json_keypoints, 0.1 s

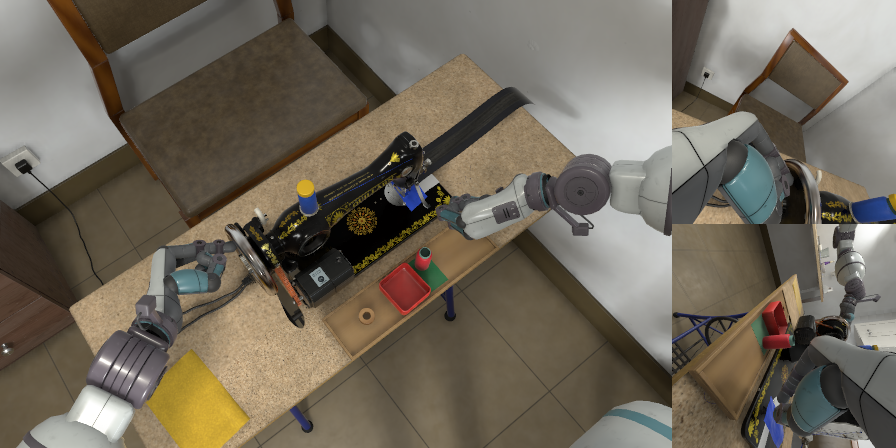R 589 -366 830, 70 0 -71, 2 100 3, 0, tips 21 46 153, 25 70 155, 9 55 92. L 720 31 941, -1 -92 -38, -95 -11 30, 0, tips 30 -55 100, 26 -58 153, 8 -54 93. Base. Camera 324 61 1800, 35 -21 -91, -59 -81 -3
{"right": {"points": [504.6, -366.6, 915.1, 588.8, -376.0, 829.6, 589.2, -356.0, 830.1], "thumb": [21.5, 46.0, 153.0], "index": [24.6, 69.8, 155.4], "middle": [8.6, 54.6, 92.5]}, "left": {"points": [721.9, 142.1, 987.0, 710.7, 30.1, 944.0, 729.7, 32.3, 937.9], "thumb": [29.6, -54.5, 99.8], "index": [26.2, -57.8, 152.7], "middle": [8.2, -54.4, 93.1]}, "base": [0.0, 0.0, 0.000]}

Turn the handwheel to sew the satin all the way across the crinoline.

{"right": {"points": [504.4, -368.1, 914.7, 588.7, -377.5, 829.2, 589.1, -357.2, 829.8], "thumb": [21.4, 45.9, 153.0], "index": [24.6, 69.9, 155.4], "middle": [8.6, 54.6, 92.6]}, "left": {"points": [736.8, 134.4, 941.1, 725.5, 22.2, 898.6, 744.5, 24.4, 892.7], "thumb": [29.7, -54.6, 99.4], "index": [25.7, -59.4, 152.8], "middle": [8.1, -54.3, 92.9]}}
